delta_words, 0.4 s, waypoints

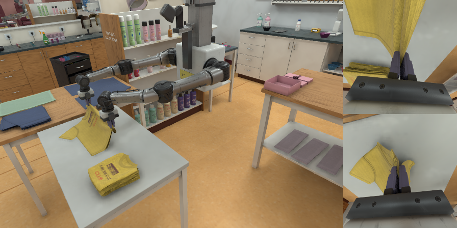R -631 693 1379, 0 100 1, 79 0 62, 4. L -394 692 1080, 0 100 -1, 79 1 62, 6. Base. Camera 831, -3 51 86, 100 5 0

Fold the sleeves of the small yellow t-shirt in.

R up 12 tipnear 1 ccw 1 close 3 L up 11 tipright 1 open 1 B500500500
